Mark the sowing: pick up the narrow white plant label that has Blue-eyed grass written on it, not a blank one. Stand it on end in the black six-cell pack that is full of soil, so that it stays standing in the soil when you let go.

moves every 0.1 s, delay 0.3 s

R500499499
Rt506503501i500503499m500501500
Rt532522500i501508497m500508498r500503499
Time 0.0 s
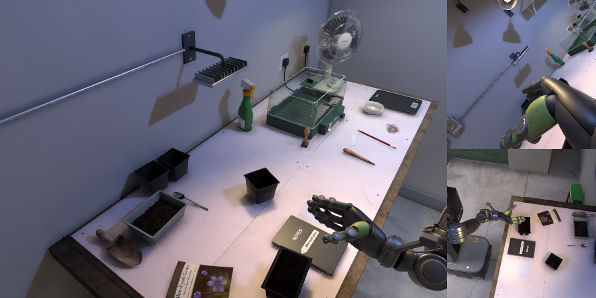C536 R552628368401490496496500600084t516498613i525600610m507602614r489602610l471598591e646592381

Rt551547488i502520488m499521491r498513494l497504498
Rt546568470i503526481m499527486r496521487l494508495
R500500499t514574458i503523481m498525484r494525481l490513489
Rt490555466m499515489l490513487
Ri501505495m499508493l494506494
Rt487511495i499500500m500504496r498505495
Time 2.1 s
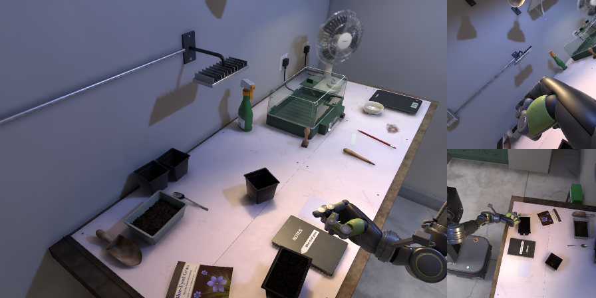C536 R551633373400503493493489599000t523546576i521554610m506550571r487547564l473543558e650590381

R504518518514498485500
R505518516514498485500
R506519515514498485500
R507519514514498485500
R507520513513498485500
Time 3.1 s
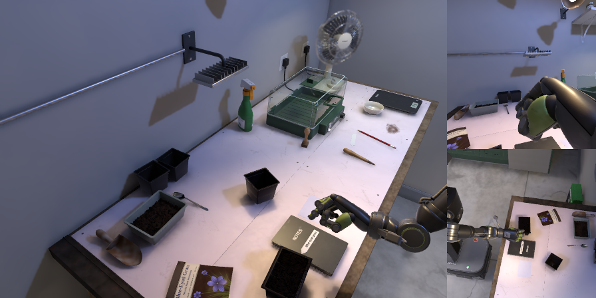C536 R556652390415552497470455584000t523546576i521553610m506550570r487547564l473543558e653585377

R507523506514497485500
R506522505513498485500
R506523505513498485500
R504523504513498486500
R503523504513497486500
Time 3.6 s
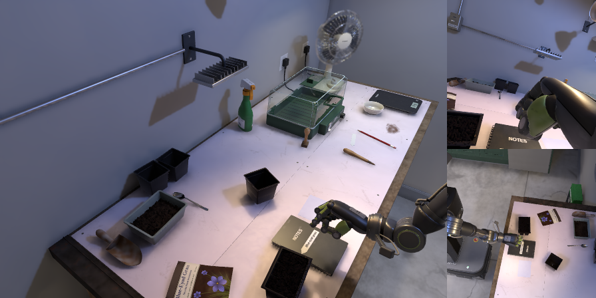C536 R560664394430571509454446570000t523546576i521553610m506550570r487547564l473543558e647583373

R502519503511498488500
R501513502508499492500
R501507501505499495500
R500502500502500498500
hold
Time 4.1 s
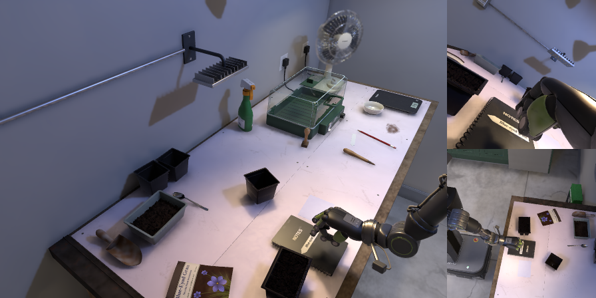C536 R563676398448582523438445556000t523546576i521553610m506550570r487547564l473543558e636584368

R500499499
hold
hold
hold
R500499498
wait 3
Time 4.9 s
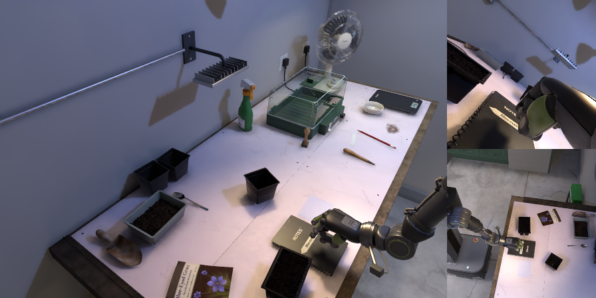C536 R563678398452584527435446554000t523546576i521553610m506550570r487547564l473543558e634585367

R498508501
R495517502
R496518501
R498513500
R500508499
R501506500
R504503504
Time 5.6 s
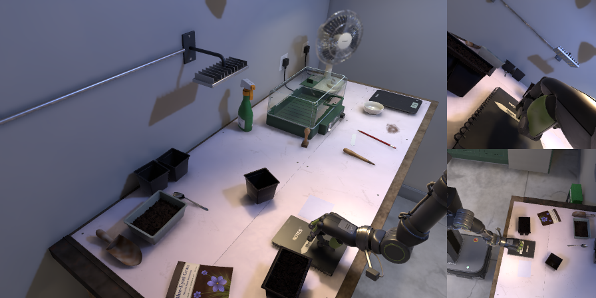C536 R562683399452584526435446554000t523546576i521553610m506550570r487547564l473543558e631589369

R509502510
R512501513
R513501514
R513501514
R512501514
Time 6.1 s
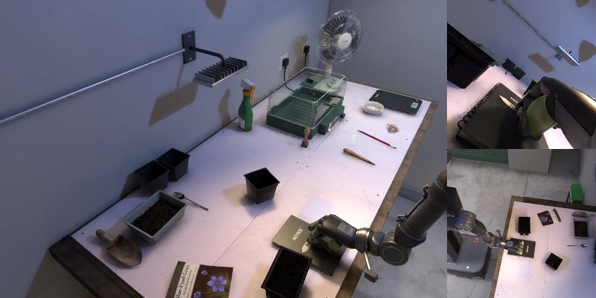C536 R563685401452583527436445554000t523546576i521554610m506550570r487547564l473543558e631591371

R510501511
R508501508
R504501504
R502501502
Ri500498499
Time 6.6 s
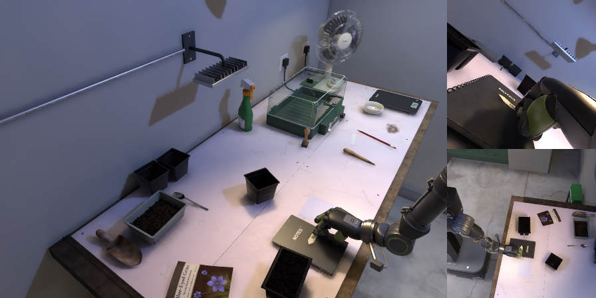C536 R569685407452583527436445554000t523546576i521554610m506550570r487547564l473543558e635591374

hold
hold
R501495500499500499500i500501500
R501488500497500499500
R501484503493499498500i500497499
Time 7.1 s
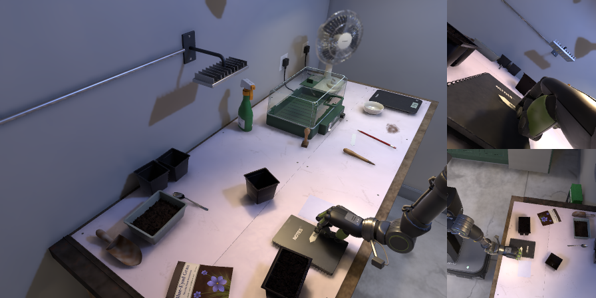C536 R570685409452583527436445554000t523546576i521554610m506550570r487547564l473543558e635591374

R502485506488498496500i500499500
R503486508485498495500
R504487508484497494500
R504489508485498495500
R504491506488498496500i500499500
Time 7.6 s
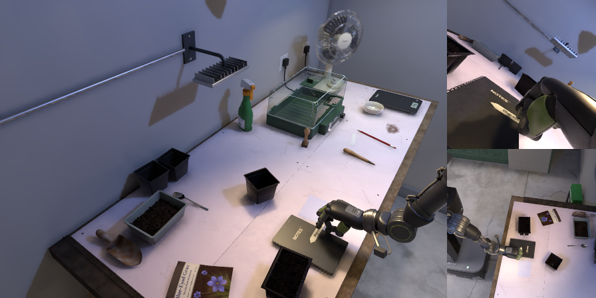C536 R571680410455588515433455559000t523546576i521553610m506550570r487547564l473543558e644585374

R502494503493499497500
hold
Ri500499500
hold
hold
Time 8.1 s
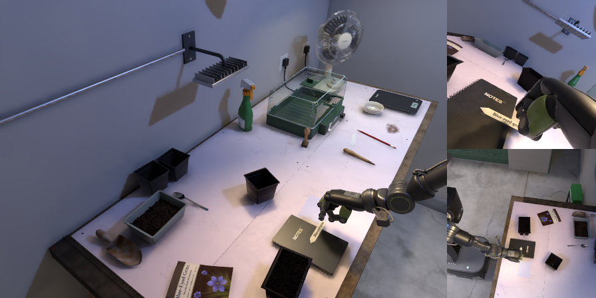C536 R572676413460592497428472564000t523546576i521553610m506550570r487547564l473543558e656585378

Rt500500502i500502501
Rt499499512i498514503
Rt496483531i497530503
Rt495461535i497540499l501500500
Rt495455525i498534496
